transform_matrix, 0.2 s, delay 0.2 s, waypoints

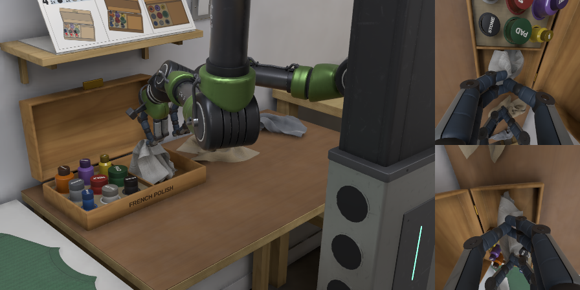R 560 -14 975, 29 12 -95, -95 -7 -30, 0, tips 0 -2 144, 12 4 147, -12 4 146. L 551 79 975, 30 -8 -95, 95 8 30, 0, tips 0 2 140, 12 -7 145, -12 -2 142. Base. Camera -597 809 1527, 71 -59 -39, -64 -77 1
right matrix: 0.108 -0.950 0.292 0.560 -0.990 -0.075 0.122 -0.014 -0.094 -0.302 -0.949 0.975; gripper: 0.000; thumb: 0.000 -0.002 0.144; index: 0.012 0.004 0.147; middle: -0.012 0.004 0.146
left matrix: -0.049 0.952 0.302 0.551 0.994 0.075 -0.077 0.079 -0.096 0.296 -0.950 0.975; gripper: 0.000; thumb: 0.000 0.002 0.140; index: 0.012 -0.007 0.145; middle: -0.012 -0.002 0.142
base: 0.000 0.000 0.000

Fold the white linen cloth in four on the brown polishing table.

right matrix: 0.108 -0.950 0.292 0.561 -0.990 -0.075 0.122 -0.014 -0.094 -0.302 -0.949 0.975; thumb: 0.000 -0.004 0.144; index: 0.012 0.004 0.146
left matrix: -0.049 0.952 0.301 0.551 0.994 0.075 -0.077 0.079 -0.096 0.296 -0.950 0.974; thumb: 0.000 -0.015 0.130; index: 0.012 0.013 0.135; middle: -0.012 0.010 0.136
